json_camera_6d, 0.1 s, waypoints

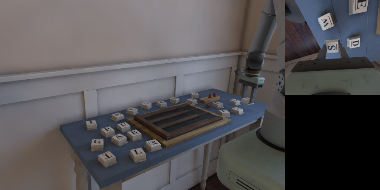R 540 19 1086, -1 95 32, -37 -30 88, 39. Base. Camera 1212, 1 -95 -31
{"arm": {"position": [0.540, 0.019, 1.086], "rotation": [-0.930, 0.105, -0.351, -0.366, -0.298, 0.881], "gripper": 0.039}, "base": [0.000, 0.000, 0.000]}

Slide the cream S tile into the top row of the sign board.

{"arm": {"position": [0.473, 0.001, 1.074], "rotation": [-0.966, -0.091, 0.243, 0.260, -0.296, 0.919], "gripper": 0.030}, "base": [0.000, 0.000, 0.000]}
